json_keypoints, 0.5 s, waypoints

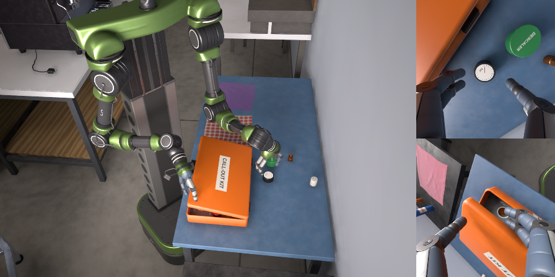R 415 -144 133, 47 -8 -88, -87 15 -47, 67, tips 0 -42 145, 12 41 147, -12 41 147. L 487 243 80, 0 0 -100, 17 98 0, 71, tips 0 45 145, 12 -43 146, -12 -44 147. Base. Camera 1193 -591 1334, -58 41 -70, 61 79 -5
{"right": {"points": [359.3, -134.2, 239.1, 452.8, -150.3, 153.9, 377.7, -137.2, 112.9], "thumb": [0.0, -42.5, 145.5], "index": [11.5, 41.0, 146.6], "middle": [-11.5, 41.4, 146.5]}, "left": {"points": [487.9, 242.0, 199.8, 495.3, 287.5, 79.9, 479.5, 197.7, 79.6], "thumb": [0.0, 44.8, 145.5], "index": [11.5, -43.3, 146.4], "middle": [-11.5, -43.6, 146.8]}, "base": [0.0, 0.0, 0.000]}

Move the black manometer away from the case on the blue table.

{"right": {"points": [358.6, -134.0, 238.3, 452.0, -150.0, 153.1, 377.3, -136.9, 112.2], "thumb": [0.0, -42.2, 145.5], "index": [11.5, 41.5, 146.6], "middle": [-11.5, 40.5, 146.5]}, "left": {"points": [488.6, 240.1, 189.0, 496.4, 285.2, 69.0, 480.5, 194.8, 69.0], "thumb": [0.0, 45.1, 145.5], "index": [11.5, -43.7, 146.4], "middle": [-11.5, -44.0, 146.8]}, "base": [0.0, 0.1, 0.000]}
